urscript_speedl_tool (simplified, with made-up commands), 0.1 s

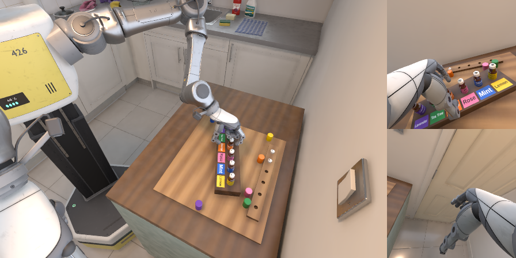R -189 372 80, 0 100 0, 64 0 -77, 104, tips 9 -10 133, 25 112 135, 7 113 135, -11 113 131. L 133 604 488, 6 97 -24, -99 10 12, 34, tips 14 -17 125, 16 -86 127, 7 -47 80, -11 -43 71. Base. Camera 699, 0 73 68, 100 0 0

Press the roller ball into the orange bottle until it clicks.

right: speedl(in_tool([0.000, 0.000, 0.000, 0.00, 0.00, 0.00]), a=5)
right: rq_move(0)
right: set_thumb([0.000, 0.000, 0.000])
right: set_index([0.000, 0.000, 0.000])
right: set_middle([0.000, 0.000, 0.000])
right: set_ring([0.000, 0.000, 0.000])
left: speedl(in_tool([0.010, 0.011, 0.025, -0.04, 0.28, 0.00]), a=5)
left: rq_move(167)
left: set_thumb([0.000, 0.000, 0.000])
left: set_index([0.000, 0.000, 0.000])
left: set_middle([0.000, 0.000, 0.000])
left: set_ring([0.000, 0.000, 0.000])
set_base([0.000, 0.000, 0.00])
